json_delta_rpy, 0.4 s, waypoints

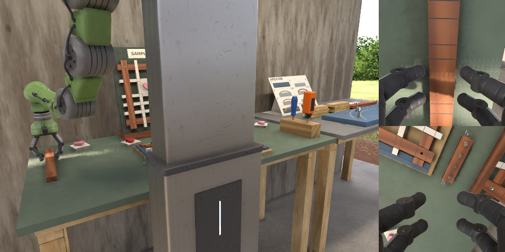R 502 -443 1101, 0 0 -100, 90 44 0, 35, tips 18 -25 146, 18 25 146, -18 25 146, -18 -26 146. L 512 355 871, 0 0 -100, -1 100 0, 39, tips 18 28 146, 18 -28 146, -18 -27 147, -18 27 147. Base. Camera -606 316 1210, 85 -47 -24, -49 -87 -3

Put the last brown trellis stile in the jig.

{"right": {"position": {"x": -0.1, "y": -0.1, "z": -0.1}, "grip": 0.27, "thumb": {"thumb_x": 0.0, "thumb_y": 0.4, "thumb_z": 0.0}, "index": {"index_x": 0.0, "index_y": 0.1, "index_z": -0.1}, "middle": {"middle_x": 0.0, "middle_y": 0.1, "middle_z": -0.1}, "ring": {"ring_x": 0.0, "ring_y": 0.2, "ring_z": -0.1}}, "left": {"position": {"x": 0.5, "y": 0.1, "z": -9.0}, "rotation": {"roll": 0.0, "pitch": -0.2, "yaw": 0.0}, "grip": 0.25, "thumb": {"thumb_x": 0.0, "thumb_y": -4.0, "thumb_z": 0.0}, "index": {"index_x": 0.0, "index_y": 4.0, "index_z": 0.0}, "middle": {"middle_x": 0.0, "middle_y": 5.0, "middle_z": 0.0}, "ring": {"ring_x": 0.0, "ring_y": -5.0, "ring_z": 0.0}}, "base": {"forward": 0.1, "left": 0.1, "turn_left": 0.0}}
